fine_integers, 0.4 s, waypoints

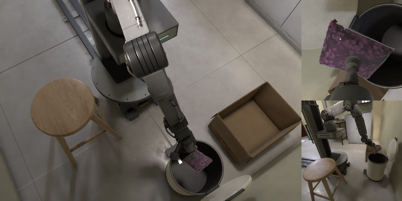R 644 -16 484, 74 9 -66, -46 -66 -60, 0. Camera 680 -253 1472, -33 20 -92, 52 86 0
64445,-1565,48419,-23415,9977,-9904,0

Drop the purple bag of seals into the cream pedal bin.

65581,-18,39365,-23826,9418,-10236,0
